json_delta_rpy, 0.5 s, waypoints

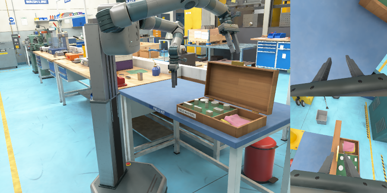R 721 78 378, 30 -40 -87, -65 -75 12, 39. L 309 311 98, 1 -1 -100, -2 -100 0, 56. Base. Camera 666 -1435 566, -31 90 -30, 95 31 -5

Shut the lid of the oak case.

{"right": {"position": {"x": 9.9, "y": -7.7, "z": -5.8}, "rotation": {"roll": 0.3, "pitch": 0.3, "yaw": -0.1}}, "left": {"position": {"x": 7.7, "y": -4.9, "z": -1.3}, "rotation": {"roll": 0.1, "pitch": 0.4, "yaw": 0.0}}, "base": {"forward": -2.2, "left": 0.4, "turn_left": 0.9}}
